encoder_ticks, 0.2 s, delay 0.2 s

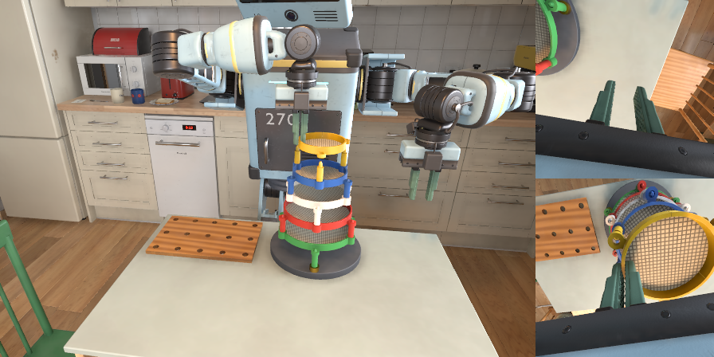R joints 123 10 -86 95 -71 95 -98, 389 23 416, 0 0 -100, -9 100 0, 4. L joints 112 63 -94 118 94 -91 54, 406 306 302, 0 0 -100, 0 100 0, 26. Torso joints 489. Base. Camera 1178 65 673, -90 -13 -41, -14 99 0
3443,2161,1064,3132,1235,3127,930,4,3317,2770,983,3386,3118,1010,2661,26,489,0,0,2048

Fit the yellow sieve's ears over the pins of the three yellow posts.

3432,2164,1054,3143,1219,3115,934,0,3317,2770,983,3386,3118,1010,2660,26,489,0,0,2048
